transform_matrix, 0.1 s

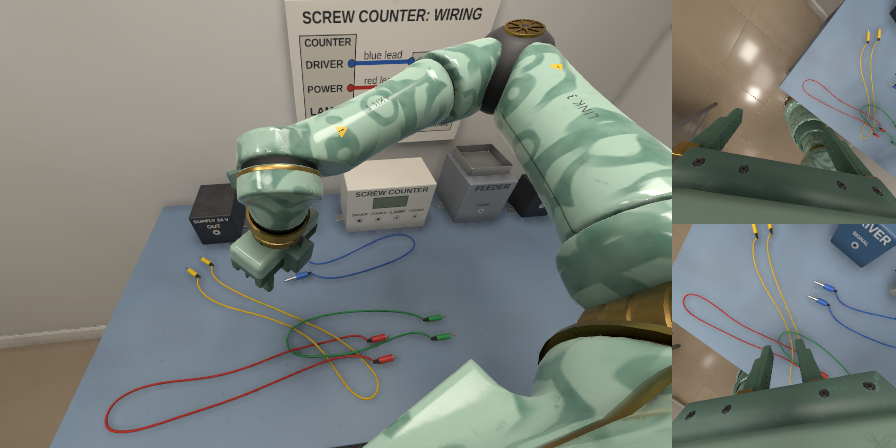R 392 -88 203, 20 10 -98, 43 -91 -1, 31. L 396 325 384, 0 0 -100, 0 -100 0, 110. Base. Head -31 46. Camera 141 -42 559, 59 -36 -72, -52 -85 0
right matrix: 0.884 0.425 0.196 0.392 0.413 -0.905 0.101 -0.088 0.220 -0.008 -0.975 0.203; gripper: 0.031
left matrix: 1.000 0.001 0.000 0.396 0.001 -1.000 -0.001 0.325 0.000 0.001 -1.000 0.384; gripper: 0.110
base: 0.000 0.000 0.000
head: -0.549 0.802

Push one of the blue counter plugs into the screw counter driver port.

right matrix: 0.809 0.536 0.242 0.424 0.512 -0.844 0.160 -0.112 0.290 -0.006 -0.957 0.158
left matrix: 1.000 0.001 0.000 0.396 0.001 -1.000 0.000 0.325 0.000 0.000 -1.000 0.384
